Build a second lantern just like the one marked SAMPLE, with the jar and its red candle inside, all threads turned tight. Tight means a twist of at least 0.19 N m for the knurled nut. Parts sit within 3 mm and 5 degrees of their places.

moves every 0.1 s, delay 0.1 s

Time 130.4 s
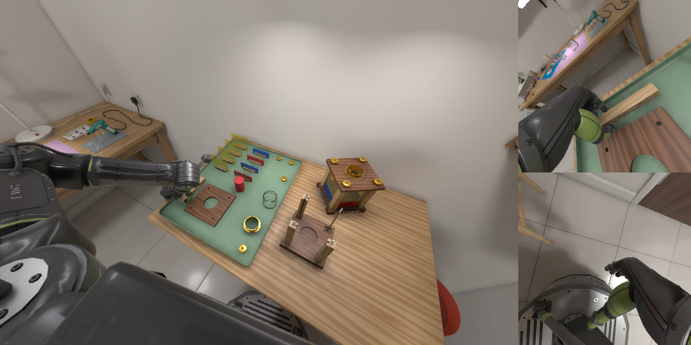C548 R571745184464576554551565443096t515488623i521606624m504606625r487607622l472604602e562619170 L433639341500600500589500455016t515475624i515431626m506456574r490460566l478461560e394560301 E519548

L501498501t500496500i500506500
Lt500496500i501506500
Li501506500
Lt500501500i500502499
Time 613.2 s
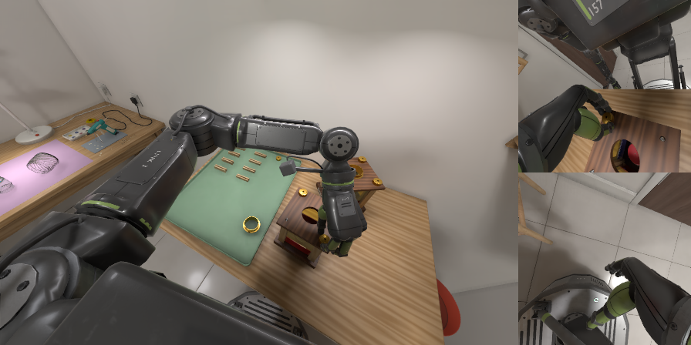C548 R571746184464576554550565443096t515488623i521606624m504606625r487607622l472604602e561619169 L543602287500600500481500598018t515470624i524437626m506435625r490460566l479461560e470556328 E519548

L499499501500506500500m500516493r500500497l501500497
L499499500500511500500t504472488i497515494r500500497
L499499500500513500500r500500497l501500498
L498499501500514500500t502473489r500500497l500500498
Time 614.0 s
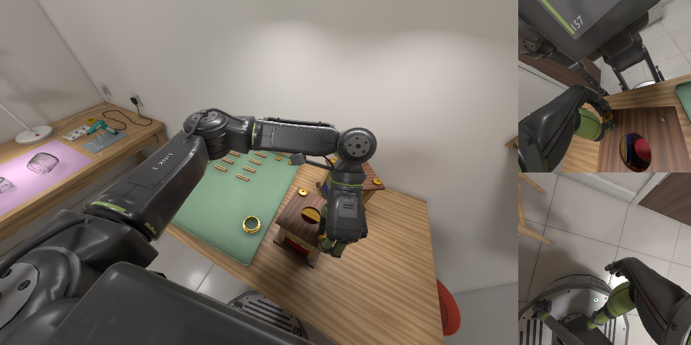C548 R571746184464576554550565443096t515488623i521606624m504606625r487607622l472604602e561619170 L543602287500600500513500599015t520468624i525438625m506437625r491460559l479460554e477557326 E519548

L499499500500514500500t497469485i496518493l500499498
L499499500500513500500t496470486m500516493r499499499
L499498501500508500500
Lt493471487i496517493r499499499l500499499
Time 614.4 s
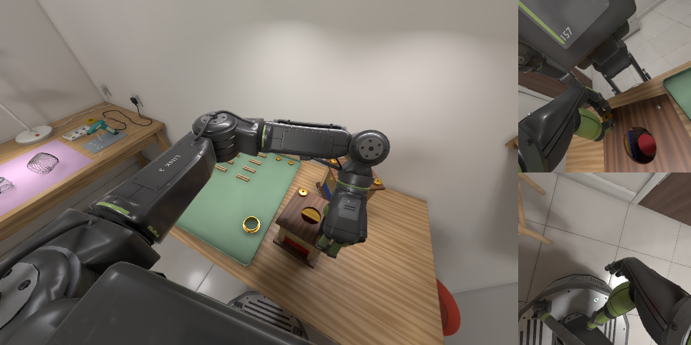C548 R571746184464576554550565443096t515488623i521606624m504606625r487607622l472604602e561619170 L543603287500600499532501595014t522467623i525439625m505438625r490459557l479459552e482557324 E519548

hold
Lt492473488i496515494m500515493r500498499
L500499500t496480492i498511496m500511495r500499500
Lt498493498i500504499m500504499
Lt501501500i501499500m500499500r500501500
Lt500503500i500497500m500497500r500501500
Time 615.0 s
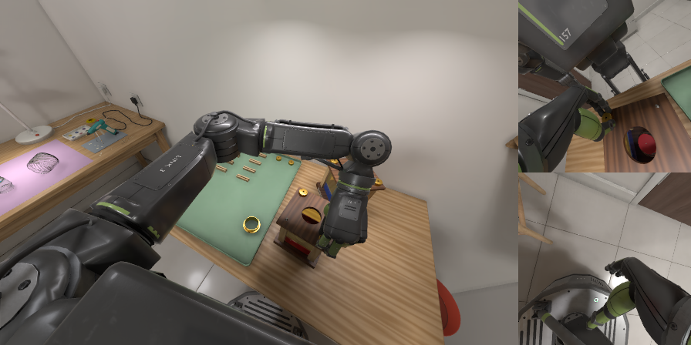C548 R571746184464576554550565443096t515488623i521606624m504606625r487607622l472604602e561619170 L543602287500600500532500595015t521468623i524439625m505437625r490457556l478458551e483557324 E519548

Lt499504500i500495500m500495500
Lt496507500i500493500m501493500r500501504l500500503
Lt495506501i500494500m501495500l500501503
Lt495504501m501498500r500501507l501502506
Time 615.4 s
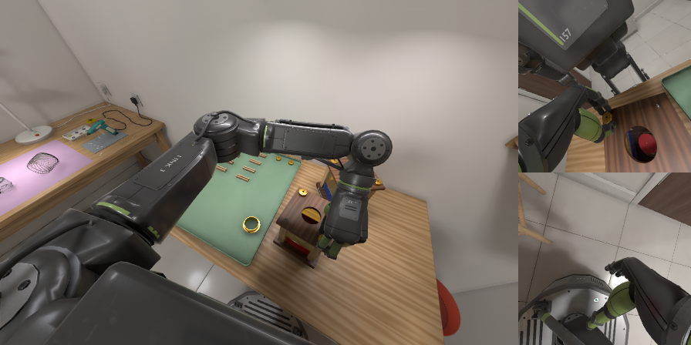C548 R571746184464576554550565443096t515488623i521606624m504606625r487607622l472604602e561619170 L543602287500600500532500595025t520472624i524433625m505432625r490459557l478458551e483557324 E519548

Li499499500l500501503
Lr500500504
Lr500500502l500500502
Lr500500502
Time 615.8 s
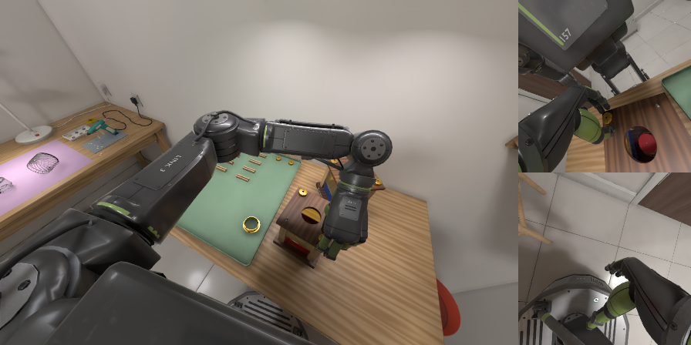C548 R571746184464576554550565443096t515488623i521606624m504606625r487607622l472604602e561619170 L543602287500600500533500595032t516476625i524430625m506430625r490460564l478460556e483557324 E519548

Lr500500502
L499499500500498500500l500500501
L499499500500484500500e487498505
L499499500500471500500
L498499501500473500500l501501501
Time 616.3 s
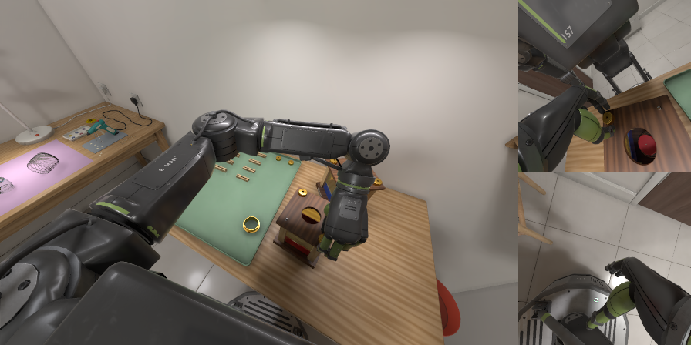C548 R571746184464576554550565443096t515488623i521606624m504606625r487607622l472604602e561619170 L543602287500600500523500597032t516476625i523430625m506430625r490460566l478460558e481557325 E519548

L498499501500483500500
L500500500500491499500
hold
L499499500500500500500
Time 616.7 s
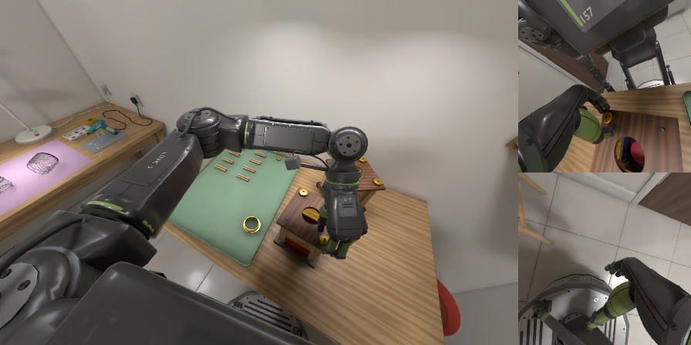C548 R571746184464576554550565443096t515488623i521606624m504606625r487607622l472604602e561619170 L543602287500600500494500600032t516476625i523430625m506430625r490460566l479461559e474557327 E519548

hold
hold
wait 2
L498500501t499494500i500505500m500505500
Li500510500
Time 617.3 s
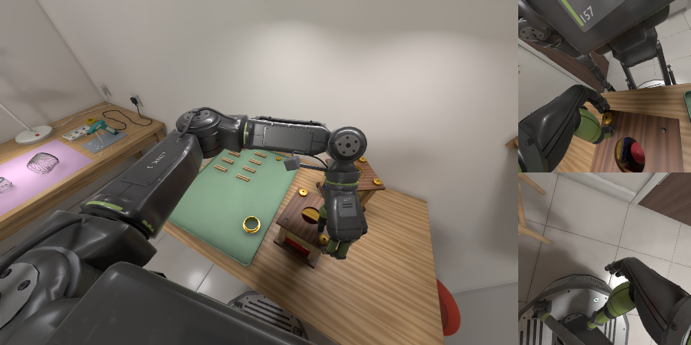C548 R571746184464576554550565443096t515488623i521606624m504606625r487607622l472604602e561619170 L543602287500600500494500600032t516476625i523430625m506430625r490460566l479461559e474557327 E519548

Lt500494500i500505500m500505500
Lt500495500i500505500m500501500
Lt501493498i500504499m500504498
Lt502477491i498513496m500512495r500500497l500500498
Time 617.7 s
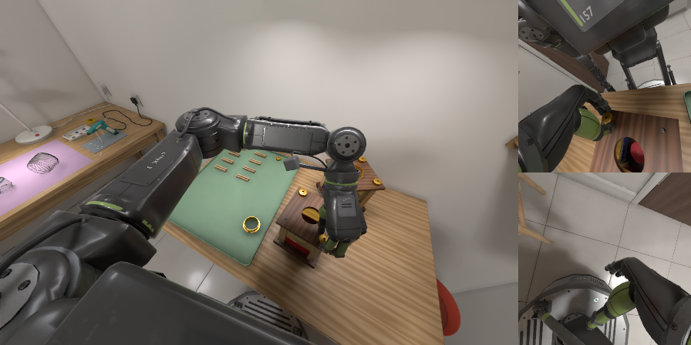C548 R571746184464576554550565443096t515488623i521606624m504606625r487607622l472604602e561619170 L543602287500600500494500600020t515470625i524436626m506434626r490460566l479461559e473557327 E519548

L498499501500501500500t505463482i497520492m499519491
L498499500500505500500t505463481m499519491r500500497l501500497
L499499500500510500500i496521492m499520491r500500497
L499498500500513500500t504465483i496519492r500500497l501499497e512497497
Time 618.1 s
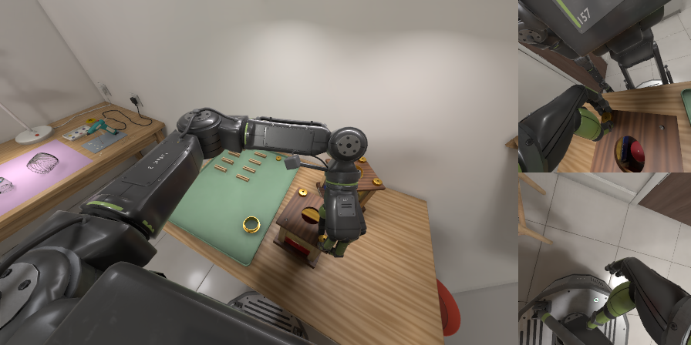C548 R571746184464576554550565443096t515488623i521606624m504606625r487607622l472604602e561619170 L543603287500600500499500600015t516467624i525439625m506435625r490460563l479461557e474557327 E519548

L499498500500513500500t503467485i496518493m500519492r500500497
L499499500500513500500t502471487i498517494m500517493r500500497l500500498
L499499500500513500500t500478492i498512496m500513495l500500498
L499499500500513500500t498483494i499509497m500509497r500499497l500500498
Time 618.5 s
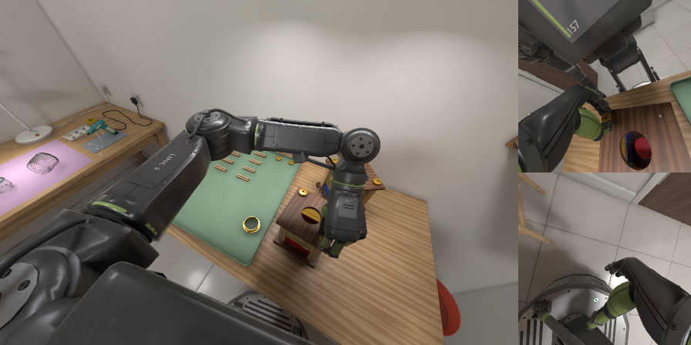C548 R571746184464576554550565443096t515488623i521606624m504606625r487607622l472604602e561619170 L543602287500600500519500598015t518467624i524440625m506436625r490460560l479460554e479557325 E519548

L499499500500512500500t497482494m500510496l500499498
L498499501500507500500t496481493
Lt496479492i498510496m500510496r499499498l500499499
L499499500500501500500t496478491i498511496m500511495l500499499
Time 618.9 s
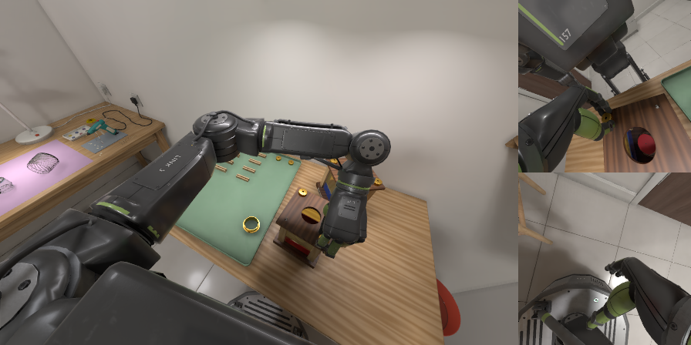C548 R571746184464576554550565443096t515488623i521606624m504606625r487607622l472604602e561619170 L543602287500600500532500595015t519468624i524440625m506436625r490459557l479459551e483557324 E519548

L499499500t496476490i498512496m500512495r499499499
Lt496481493i498509497m500510496
Lt498494498i499503499m500503499
Lt500501500i500499500m500499500r500501500
Lt500503500i500497500m500497500
Lt500505500i500495500m500495500
Lt497507500i500492500m500493500r500500502l500501501
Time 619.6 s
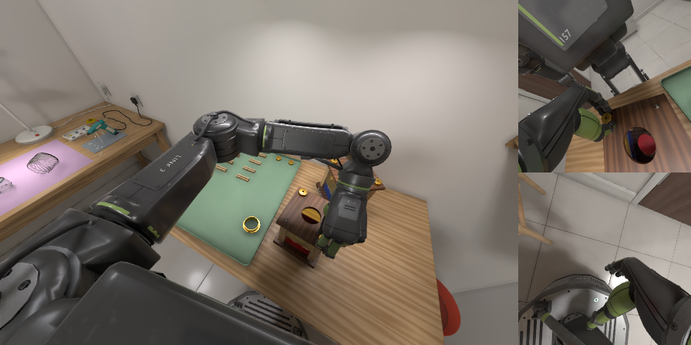C548 R571746184464576554550565443096t515488623i521606624m504606625r487607622l472604602e561619170 L543602287499600500533500595020t519471624i524437625m506434625r490459556l478459551e483557324 E519548

Lt497506500i500494500m500496500r500501506l501502505
Lt497503500m500499500r500501505l500501504
Ll500501503
Lt499500500r500499504l500500502
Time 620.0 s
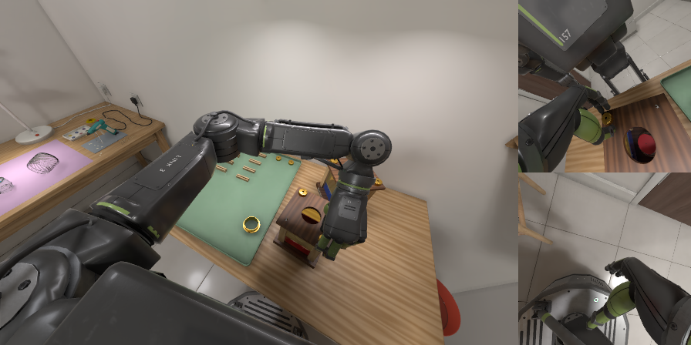C548 R571746184464576554550565443096t515488623i521606624m504606625r487607622l472604602e561619170 L543602287499600500533500594032t516477624i524431625m506429625r490460561l478460555e483557324 E519548

hold
Lr500499503l501500502
Lr500500502
L499497501l500500502
L499488501l500500502e499490501
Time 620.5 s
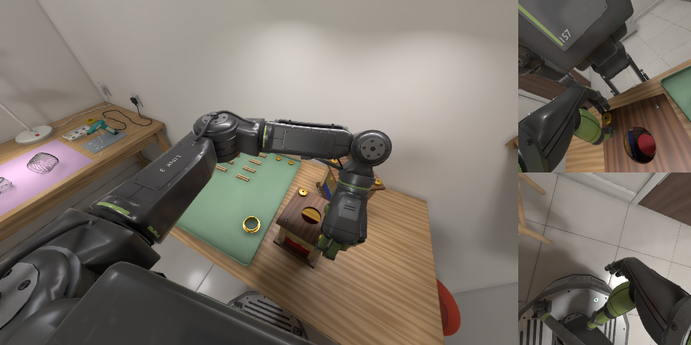C548 R571746184464576554550565443096t515488623i521606624m504606625r487607622l472604602e561619170 L543602287499600500533500594032t516477624i524430625m506430625r490459565l479461557e483557324 E519548

L499479502500498499500
L501480508501492500500t500494499i499502499m500503499r500500499l501500500
L503487514500485500500t499500500i500499500m500501500r500501500l501500500
L504492517500481500500t500493499i499503500m500503499r500500499
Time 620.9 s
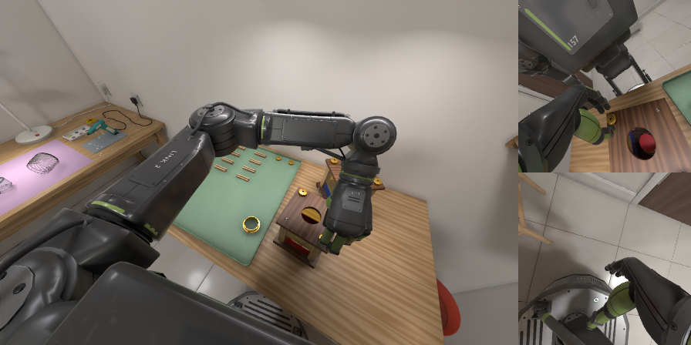C548 R571746184464576554550565443096t515488623i521606624m504606625r487607622l472604602e561619170 L543596288500600500528500596030t516476624i524431625m506430625r490459566l478461559e482553325 E519548

L504496518500481500500t501487497i499506499m500506498r500500497l500500497
L504497517500482500500t501483495i499509498m500508497
L504498516500481500500t499506501i501498500m500498501r500500501l500500501e487496504
L504498517500481500500t499512503r500500502l500500502e486495504
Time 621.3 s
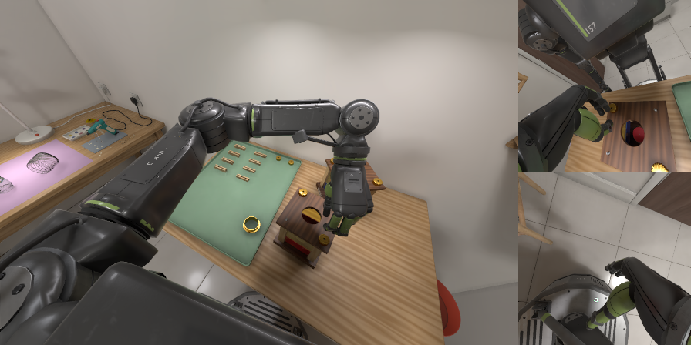C548 R571745184464576554550565443096t515488623i521606624m504606625r487607622l472604602e561619169 L545593296499600500500500600011t516463621i523437624m506437623r490460563l479461557e476552326 E519548

L503498518500481499500i501494502
L502498518500481499500r500500501l500500501
L502498517500481500500
L502499518500481500500
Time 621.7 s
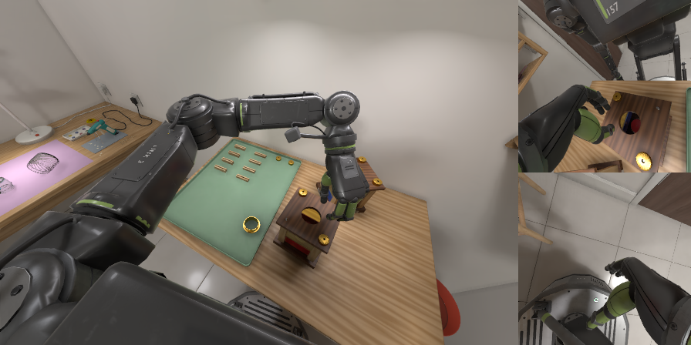C548 R571746184464576554550565443096t515488623i521606624m504606625r487607622l472604602e561619170 L547593303500600500471500596028t515474624i524431625m506432625r490460565l478461559e470551328 E519548

L502499518500481500500
L501500518500482500500e486495502
L501500519501481500500
L501500519501481500500
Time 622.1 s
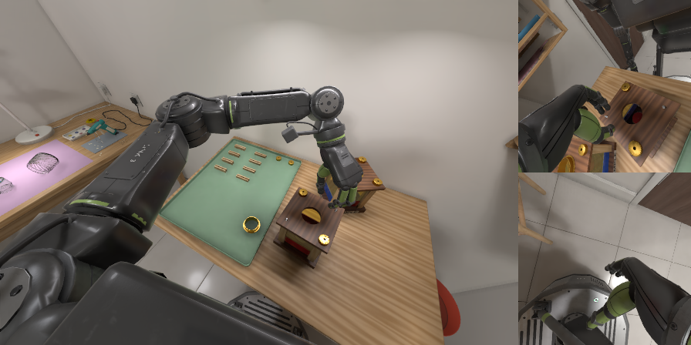C548 R571746184464576554550565443096t515488623i521606624m504606625r487607622l472604602e561619170 L549593311499600499445500584028t515475624i524431626m506432625r490460566l478461559e465550329 E519548

L500501518500481500500
L500502518500481499500
L500502519500481499500
L499503519501482500500e489494500
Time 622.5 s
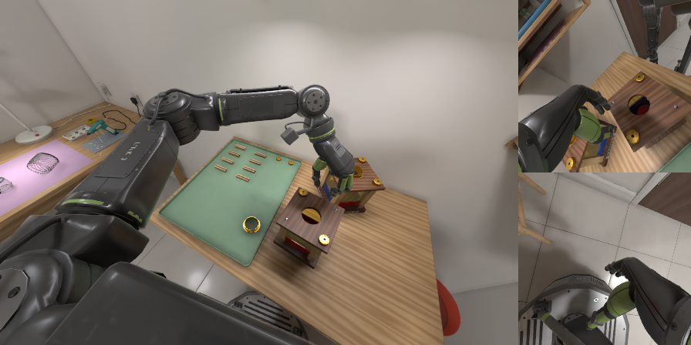C548 R571746184464576554550565443096t515488623i521606624m504606625r487607622l472604602e561619170 L549594319500600499423500564028t515475624i524431626m506432625r490460566l478461559e459549329 E519548

L499503519501482500500e490492500
L499503519500481500500
L498505519500481500500
L498506519500482500500
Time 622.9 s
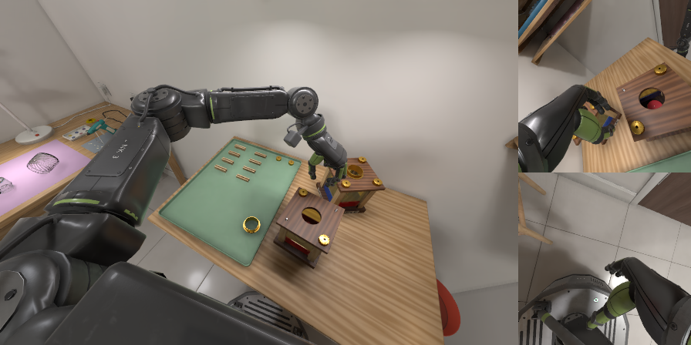C548 R571746184464576554550565443096t515488623i521606624m504606625r487607622l472604602e561619170 L550595328500600500408500540028t515475624i524431626m506432625r490460566l478461559e455547329 E519548

L498505519501482500500
L497506520501481500500
L497507520500481499500e494493499
L497509519500481500500
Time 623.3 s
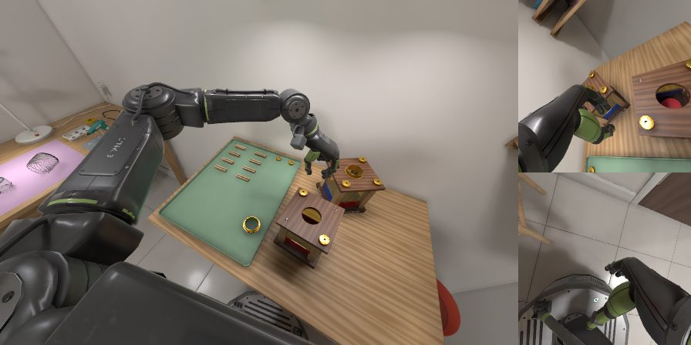C548 R571746184464576554550565443096t515488623i521606624m504606625r487607622l472604602e561619170 L549598336500600500401500512028t515475624i524431626m506432625r490460566l478461559e452546329 E519548

L496508520501481500500
L496508520501482500500
L495508520500481500500
L495509520500481500500
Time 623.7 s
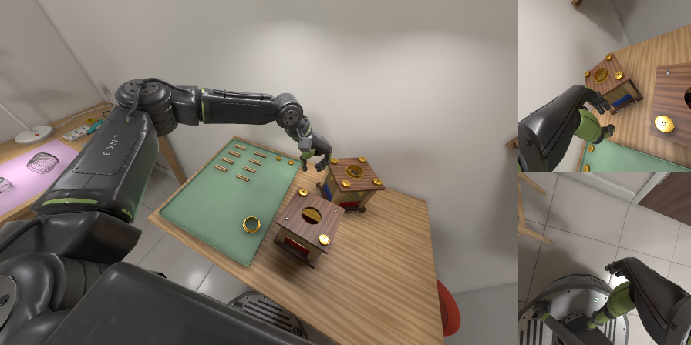C548 R571746184464576554550565443096t515488623i521606624m504606625r487607622l472604602e561619170 L548602345500600500401500484028t515475624i524431626m506432625r490460566l478461559e451543329 E519548

L495509520500481500500
L495509520501481500500e504493499
L494509520501481500500e505493499
L494509520500481500500
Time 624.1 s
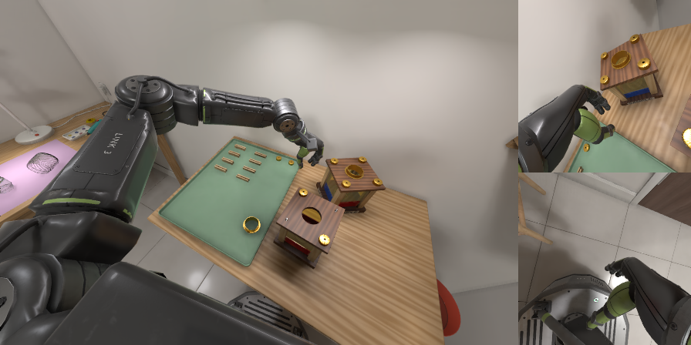C548 R571746184464576554550565443096t515488623i521606624m504606625r487607622l472604602e561619169 L546606354500600500410500456028t515475624i524431626m506432625r490460566l478461559e451541328 E519548

L493509520500481500500
L493510520500481500500
L493510520500481500500
L492510520501481500500
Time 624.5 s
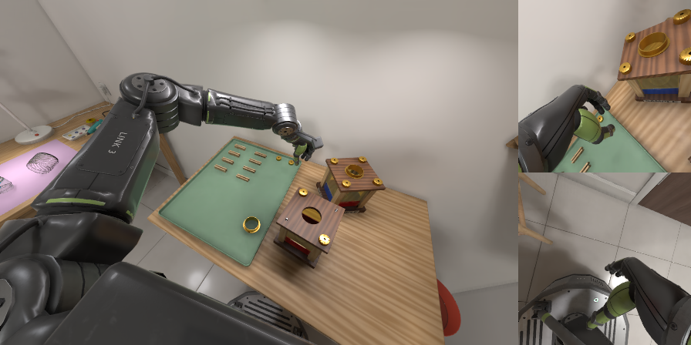C548 R571745184464576554550565443096t515488623i521606624m504606625r487607622l472604602e561619169 L543610363500600499426500432028t515475624i524431626m506432625r490460566l478461559e454541329 E519548

L491510520501481500500
L491510519500481501500e511503500
L491510520500481501500e512503500
L491510521501481500500e511506500
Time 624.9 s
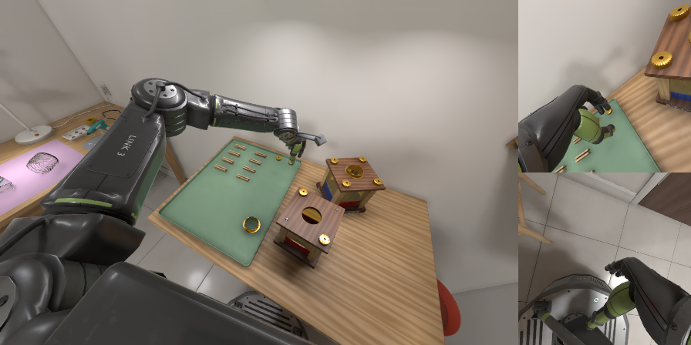C548 R571745184464576554550565443096t515488623i521606624m504606625r487607622l472604602e561619169 L540615372500600499449500414028t515475624i524431626m506432625r490460566l478461559e457543329 E519548

L490511520501481500500e511508500
L489511520500482500500e512509500
L489511520500482500500
L489512520500481500500
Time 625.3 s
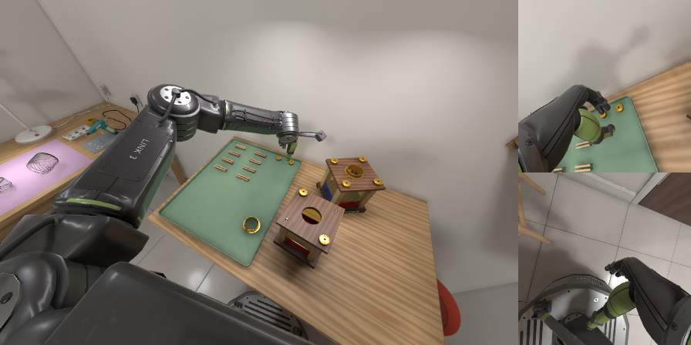C548 R571746184464576554550565443096t515488623i521606624m504606625r487607622l472604602e561619169 L536620381500600500475500403028t515475624i524431626m506432625r490460566l478461559e462547329 E519548

L489512519500481500500
L488511519501481500500
L488511518501482501500
L490509515500485501500
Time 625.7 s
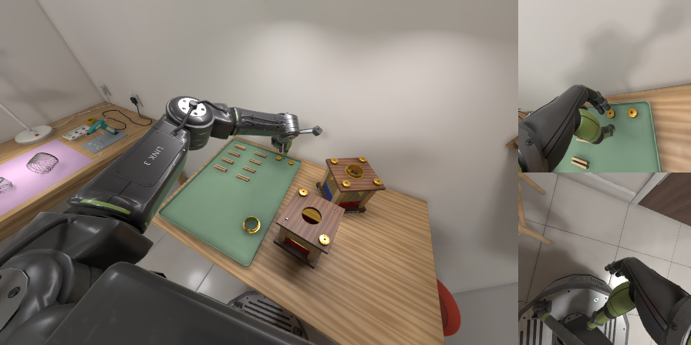C548 R571746184464576554550565443096t515488623i521606624m504606625r487607622l472604602e561619169 L531626390501600500504500400028t515475624i524431626m506432625r490460566l478461559e468552328 E519548

L494506511500490500500
L496503506501495500500
L498500501501498500500
hold
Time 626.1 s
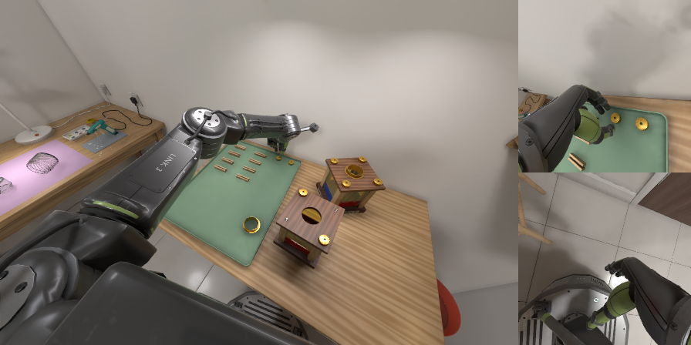C548 R571746184464576554550565443096t515488623i521606624m504606625r487607622l472604602e561619169 L528629395500600500520500402028t515475624i524431626m506432625r490460566l478461559e474557327 E519548

hold
hold
hold
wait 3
L499502496
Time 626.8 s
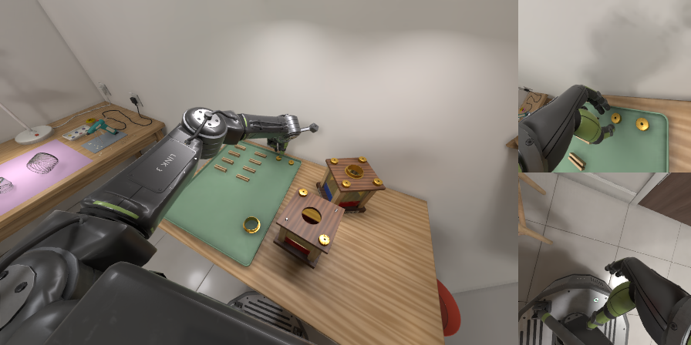C548 R571746184464576554550565443096t515488623i521606624m504606625r487607622l472604602e561619169 L528629395500600500520500402028t515475624i524431626m506432625r490460566l478461559e474557327 E519548

L498506492
L498510490e497500501
L498513490e498501500
L499511494
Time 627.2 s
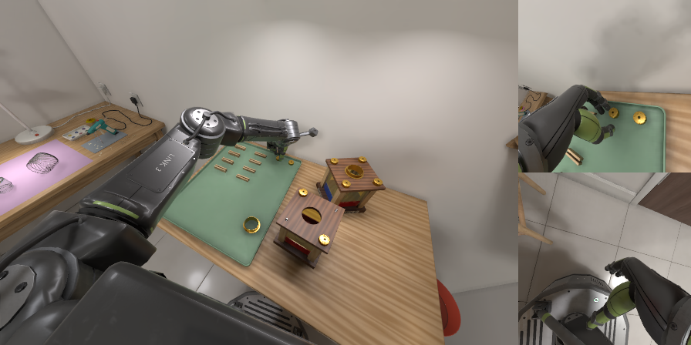C548 R571745184464576554550565443096t515488623i521606624m504606625r487607622l472604602e561619169 L528632392500600500521500402028t515475624i524431626m506432625r490460566l478461559e473557327 E519548

L499509498
L499506500
L499502500
hold
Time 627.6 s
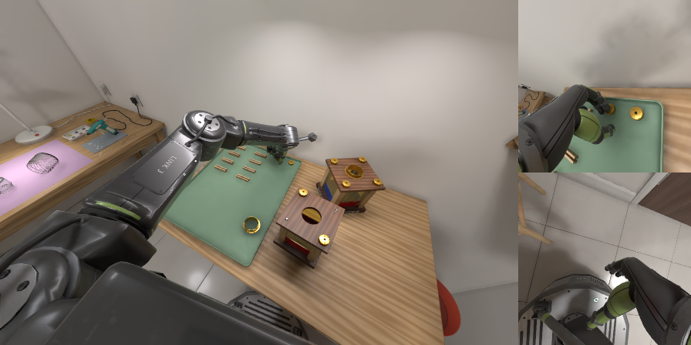C548 R571746184464576554550565443096t515488623i521606624m504606625r487607622l472604602e561619170 L528636391500600501520501402028t515475624i524432625m506432625r490460566l478461559e473559327 E519548

Li500499500
hold
Li500499500
L499501499
L499500498i500498500
L498500497
L497500496
L495500494
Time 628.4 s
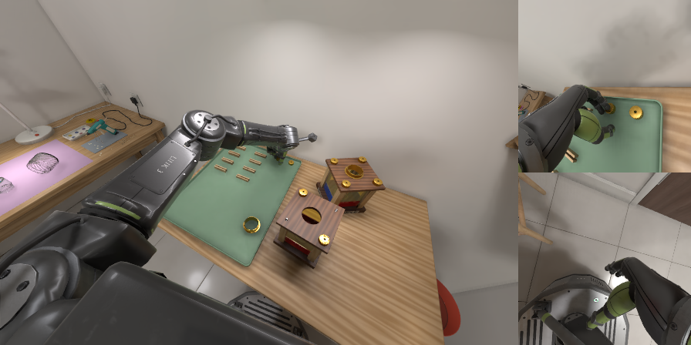C548 R571746184464576554550565443096t515488623i521606624m504606625r487607622l472604602e561619170 L527636390500600501520500402029t515475624i524430625m506432625r490460566l478461559e472559327 E519548

L495500493i500501500
L496499494
L497495496i500502500e492500501
L498491498499502500500t500504500i500498500m500496500e491501502
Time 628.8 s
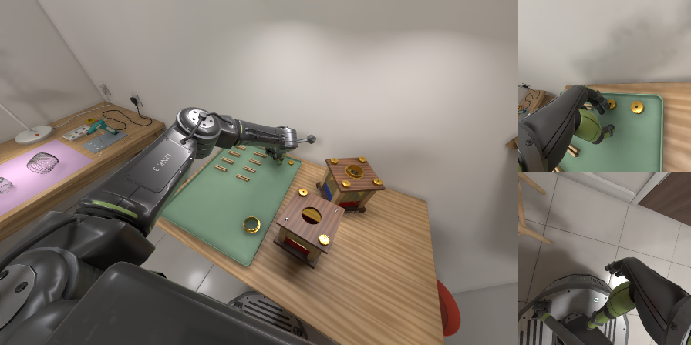C548 R571746184464576554550565443096t515488623i521606624m504606625r487607622l472604602e561619169 L526636388500600501520500402029t515475624i524430625m506432625r490460566l478461559e470557328 E519548

L500490506500508500500
L503490513500514500500t500503500
L503492514500514500500
L502495510500510499500
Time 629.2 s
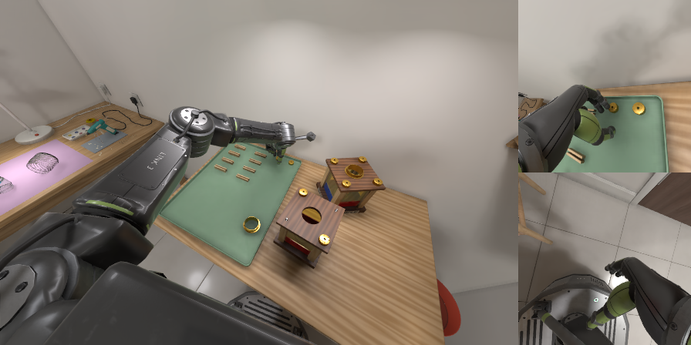C548 R571745184464576554550565443096t515488623i521606624m504606625r487607622l472604602e561619169 L526632390500600500509500400036t515479624i524428625m506428625r490460566l478461559e467557328 E519548

L501497505500505499500
hold
hold
hold
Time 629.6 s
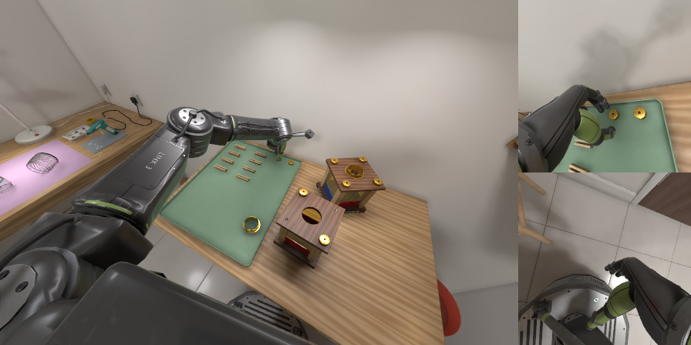C548 R571745184464576554550565443096t515488623i521606624m504606625r487607622l472604602e561619169 L527631393500600500500500400036t515479624i524428625m506428625r490460566l478461559e466557328 E519548

hold
L494501503
L491504506
L492506505
L495508502
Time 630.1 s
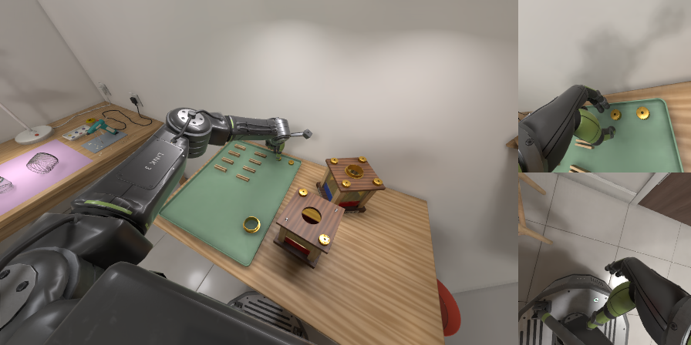C548 R571745184464576554550565443096t515488623i521606624m504606625r487607622l472604602e561619169 L525632394500600500500500400036t515479624i524428625m506428625r490460566l478461559e465558328 E519548

L497509501
L499508500
L500507499
L500506499
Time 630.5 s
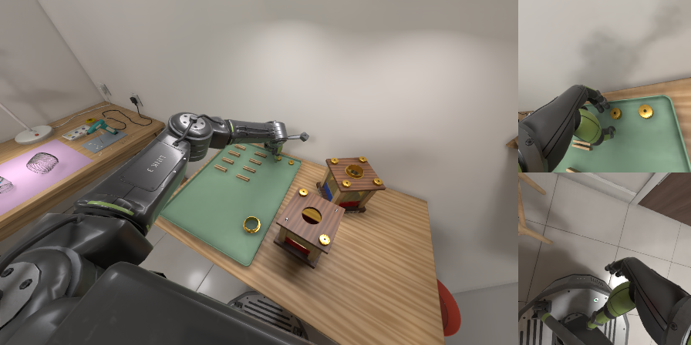C548 R571745184464576554550565443096t515488623i521606624m504606625r487607622l472604602e561619169 L524636395500600500500500400036t515479624i524428625m506428625r490460566l478461559e465561328 E519548

L500505498
L500503495
L500501493
L500499492
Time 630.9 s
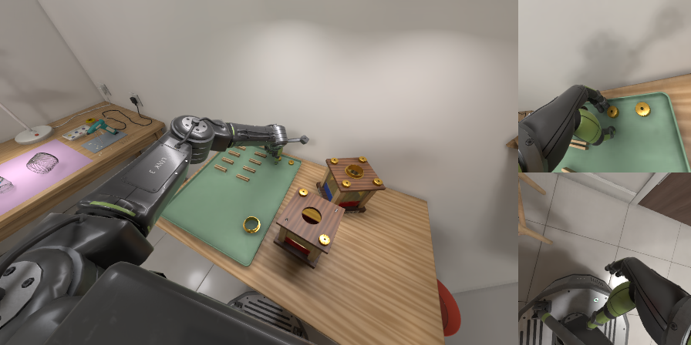C548 R571745184464576554550565443096t515488623i521606624m504606625r487607622l472604602e561619169 L525638394500600500500500400036t515479624i524428625m506428625r490460566l478461559e465562328 E519548

L501498492e499494501
L501499492
hold
hold
